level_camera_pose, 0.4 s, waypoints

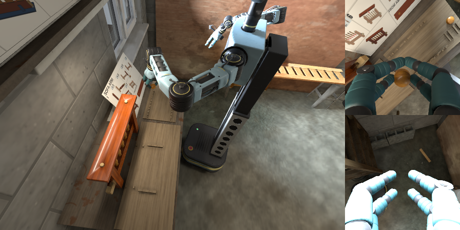R 340 722 1295, -42 89 16, 37 0 93, 19, tips 18 -18 131, 19 18 131, -19 17 131, -19 -17 131. L -92 677 746, -12 98 16, 79 -1 62, 0, tips 18 9 126, 19 -3 124, -19 -21 130, -19 21 130. Base. Camera 1742, 4 80 60, 100 -5 0
R585680574458589516537500593019t500500500i500500500m500500500r500500500 L477669437488598516579499562000t500500500i500500500m500500500r500500500 B500500500

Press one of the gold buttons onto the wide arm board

Rr500499500 L455653408495597523597499525000t500494497i500508495m500530486r500471486
